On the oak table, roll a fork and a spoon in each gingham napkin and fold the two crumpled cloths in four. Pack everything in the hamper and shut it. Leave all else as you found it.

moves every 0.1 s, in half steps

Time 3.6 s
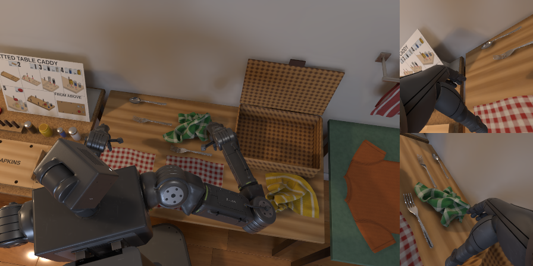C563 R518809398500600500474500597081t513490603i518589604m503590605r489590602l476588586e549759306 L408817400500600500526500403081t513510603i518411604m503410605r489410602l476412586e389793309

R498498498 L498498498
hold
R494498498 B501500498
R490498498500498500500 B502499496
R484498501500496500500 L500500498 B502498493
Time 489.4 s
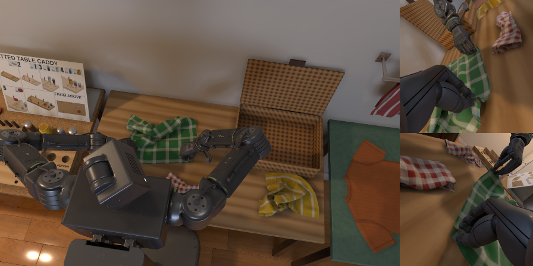C563 R492849392500600500400500501006t512528605i518547606m503546606r490546602l477547592e550749363 L431835391509600503406509467000t510468605i517460605m502459606r489462602l476460592e341759365

Rt501508499i500494499m500494499r500495500l500495500
Ri500494499m500494500r500495500l500495500 L504500500
Rt501502499i500494498r500495500l500496500
Rt501504499i500496499m501497499r500497500
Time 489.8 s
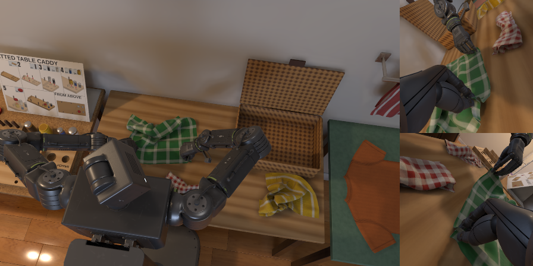C563 R491849392500600500400500500000t512529606i518543606m503541606r489540602l477541592e550749363 L432835391509600503406509467000t510468605i517460605m502459606r489462602l476460592e342759366

Rt502515496i499494498m501496498
Rt503525490i498490495m501494496
Rt504532485i498485493m501492495 L502498498
Rt504531485
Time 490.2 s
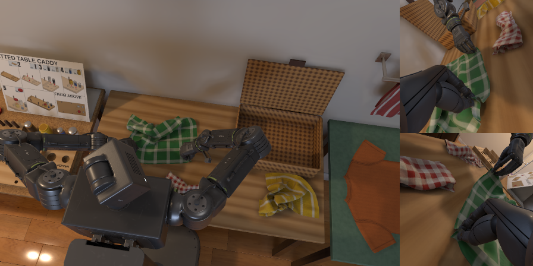C563 R491849392500600500400500500000t512531605i516543605m504541606r490538602l477540592e550749363 L432835391509600503406509467000t510468605i517460605m502459606r489462602l476460592e342759366

hold
R502496498500502502500 L502494500500504500500
R506486496 L502490502500508500500
R512472495500504506500 L506482504500512498500
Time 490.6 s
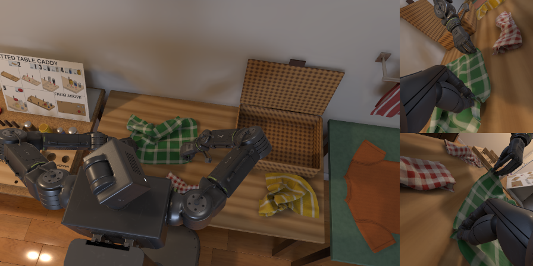C563 R492849392499600500400499501000t513532605i517542606m507541606r490538602l477540592e551749363 L432834391509600503406509468000t510468605i517460605m502459606r489462602l476460592e342758366

R516458495500506508500 L508476506502516496500
R518452497500508510500 L510474506500520494500
R516448495500508510500 L510472508502522494500
R516448495500508510500 L508472508500522494500
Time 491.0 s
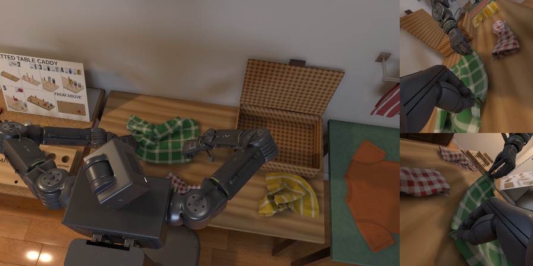C563 R494842391495600500400495505000t513532605i517542606m507541606r490538602l477540592e556745359 L433831392512599502403512478000t510468605i517460605m502459606r489462602l476460592e343753370

R516446493500508510500 L508472510502520496500e515452531
R516446493500506510500 L508472510500520496500e517462527
R516446491500506510500 L508472510502520496500e513470519
R514446491500506510500e534488458 L508470510502520494500e511480514
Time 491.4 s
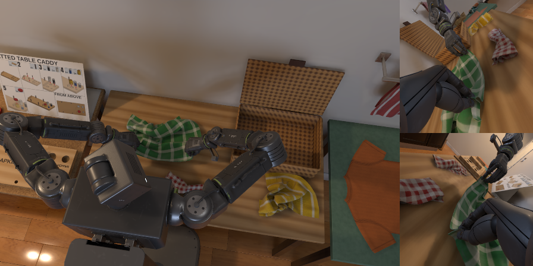C563 R496834391490599501401490508000t513532605i517542606m507541606r490538602l477540592e562741354 L435826394514599501402514489000t510468605i517460605m502459606r489462602l476460592e346746374

R514448489500506510500e536494454 L510470508502520494500e506488508
R512448489500506510500e536500452 L510470508500520494500e504504502
R514448489500506510500e532496455 L510470508500520494500e500510498
R512450489500504508500e528492457 L508472508500520494500
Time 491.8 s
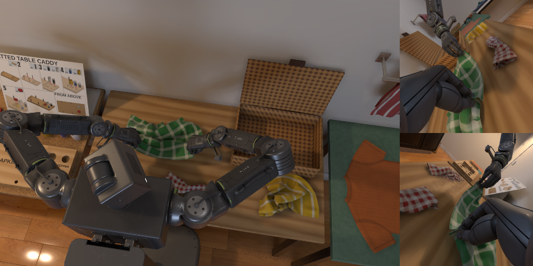C563 R498825389484599502402484512000t513532605i517542606m507541606r490538602l477540592e567739346 L436822396517599500401517500000t510468605i517460605m502459606r489462602l476460592e346745375

R512454489500504508500e522494463 L508474508500518494500
R510460492e519498467 L508478506500516494500
R508468494500504506500 L506482504502514496500
R504478496 L504486502
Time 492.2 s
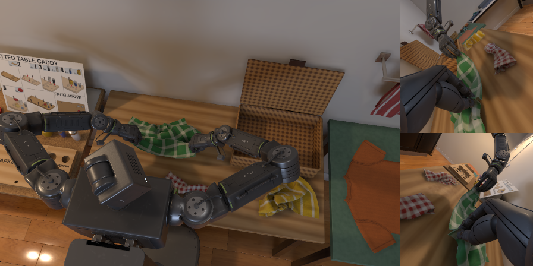C563 R500819388481598502403481514000t513532605i517542606m507541606r490538602l477540592e571739340 L438818397520598498402520509000t510468605i517460605m502459606r489462602l476460592e346747375

R502488496 L502492500
hold
hold
hold
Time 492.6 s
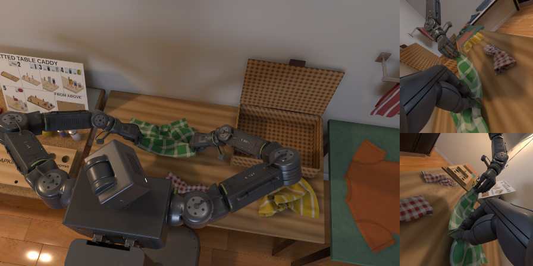C563 R500817388480598503403479514000t513532605i517542606m507541606r490538602l477540592e571738339 L438817397520598498403521511000t510468605i517460605m502459606r489462602l476460592e346747375

hold
hold
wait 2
R500496498 L500498498500500498500
R502488500500500504500 L498488500500500496500
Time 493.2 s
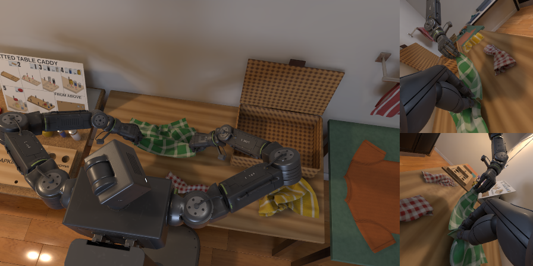C563 R500817388480598502403479514000t513532605i517542606m507541606r490538602l477540592e571738339 L438817397521598498403521511000t510468605i517460605m502459606r489462602l476460592e346747375

R504476502502500506500 L498476502500502494500
R508462506503500512500 L496462506500502490500
R510450508503500514500 L496452508497502486500
R512446509503500516500 L496446510497502484500
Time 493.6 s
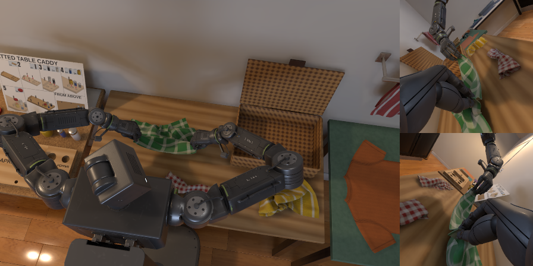C563 R501811389474596504405474514000t513532605i517542606m507541606r490538602l477540592e573738336 L438811398526596497404526512000t510468605i517460605m502459606r489462602l476460592e344747373

R512442509503500516500 L496444510497502482500
R512442509503500516500 L497442512497502482500
R512442509503500516500 L497442512497502482500
R512446507501500516500 L496444510499504484500e492492492
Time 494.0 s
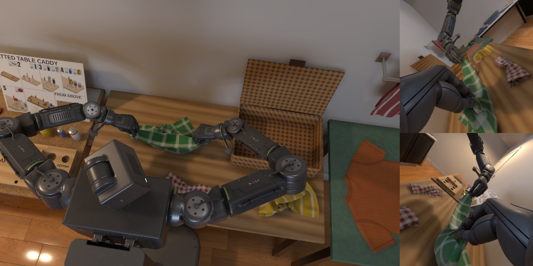C563 R503802391466594505407465514000t513532605i517542606m507541606r490538602l477540592e575738331 L438802400535594495407535512000t510468605i517460605m502459606r489462602l476460592e342748370

R512450507503500516500 L496450510499504486500
R510458506501500514500 L496458508499502488500
R508466506502500510500 L498466506498502490500
R504478502 L498478502
